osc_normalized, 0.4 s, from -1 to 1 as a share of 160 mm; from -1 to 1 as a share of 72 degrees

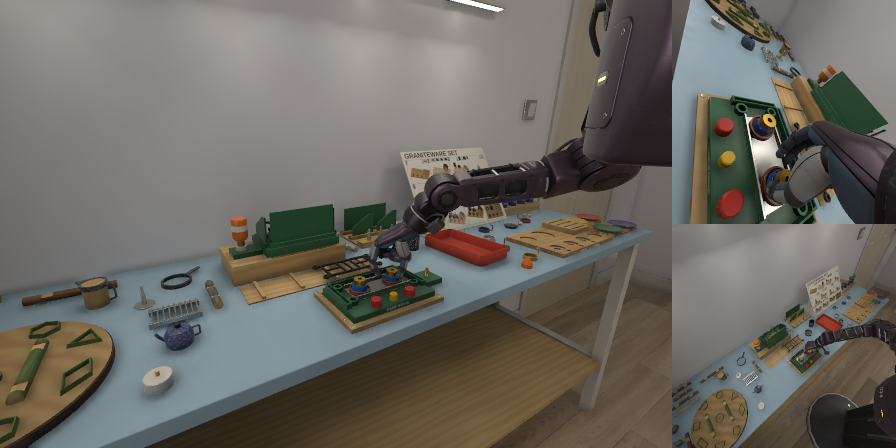R 397 -274 53, 0 0 -100, 97 25 -1, 30, tips 13 18 104, 20 60 105, 5 61 106, -8 34 55, -18 33 50. Base. Camera 144 316 355, 52 -80 -29, -84 -55 -1

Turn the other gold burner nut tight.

[-0.006, -0.068, 0.002, -0.003, -0.002, 0.470, 0.24, 0.000, 0.000, 0.000, 0.000, 0.000, 0.000, 0.000, 0.000, 0.000, 0.000, 0.000, 0.000, 0.000, 0.000, 0.000, 0.000, 0.000, 0.000]
